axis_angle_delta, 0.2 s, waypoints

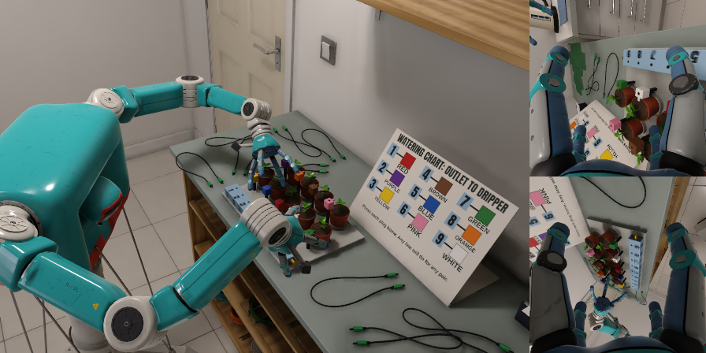R 603 -139 248, 25 60 -76, -96 24 -12, 126, tips 0 -73 123, 72 0 123, 0 72 123, -72 0 123. L 540 178 182, 28 -78 -56, -88 2 -48, 126, tips 0 73 123, 73 0 123, 0 -73 123, -73 0 123. Base. Camera 603 -938 1003, -6 81 -59, 100 8 0

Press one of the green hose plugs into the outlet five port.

right position: 0.0 0.0 0.1; rotation: 0.55 -0.13 -0.83 0.3; thumb: 0.0 0.0 0.0; index: 0.0 0.0 0.0; middle: 0.0 0.0 0.0; ring: 0.0 0.0 0.0
left position: -8.0 19.8 -6.9; rotation: 0.02 0.90 0.43 45.1; ring: -0.3 0.0 -0.1
base: 0.0 0.0 -0.1
